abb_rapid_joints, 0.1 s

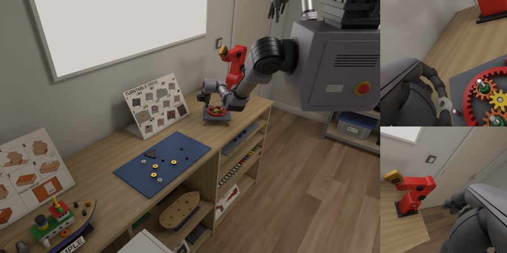R joints 78 -23 73 161 115 -173, 622 38 644, 0 0 -100, 100 0 0, 96, tips 15 -12 123, 26 105 124, 5 106 125, -16 106 122, -40 102 103. L joints 31 9 53 1 -47 10, 649 381 106, 3 1 -100, -97 -22 -3, 8, tips 16 -30 108, 22 -60 110, 5 -45 63, -12 -42 56, -28 -39 51. Torso joints 762. Base. Camera -810 491 891, 84 -1 -54, -1 -100 0
T_ROB_R: MoveAbsJ [78.0,-23.3,72.6,160.7,114.7,-172.5], vmax, fine, tool0;
T_ROB_R: g_MoveTo 96.0;
T_ROB_R: Set_thumb [15.0,-12.0,123.1];
T_ROB_R: Set_index [25.9,105.4,124.4];
T_ROB_R: Set_middle [5.0,106.3,125.3];
T_ROB_R: Set_ring [-16.1,106.2,121.7];
T_ROB_R: Set_little [-39.7,102.0,103.2];
T_ROB_L: MoveAbsJ [31.0,9.0,53.5,1.2,-46.7,10.4], vmax, fine, tool0;
T_ROB_L: g_MoveTo 7.8;
T_ROB_L: Set_thumb [15.7,-29.7,108.0];
T_ROB_L: Set_index [22.1,-60.3,109.6];
T_ROB_L: Set_middle [5.0,-44.8,62.9];
T_ROB_L: Set_ring [-11.7,-42.1,56.1];
T_ROB_L: Set_little [-27.5,-39.2,51.1];
Set_torso [761.7];
Set_base [0.0,0.0,0.0];

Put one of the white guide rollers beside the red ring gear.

T_ROB_R: MoveAbsJ [78.0,-23.3,72.6,160.8,114.8,-172.5], vmax, fine, tool0;
T_ROB_L: MoveAbsJ [31.4,8.8,51.5,0.6,-44.8,10.7], vmax, fine, tool0;
T_ROB_L: g_MoveTo 0.0;
T_ROB_L: Set_thumb [16.9,-35.8,105.9];
T_ROB_L: Set_index [21.1,-54.6,106.8];
T_ROB_L: Set_middle [5.0,-44.8,62.8];
T_ROB_L: Set_ring [-11.6,-42.2,56.1];
T_ROB_L: Set_little [-27.3,-39.3,51.1];
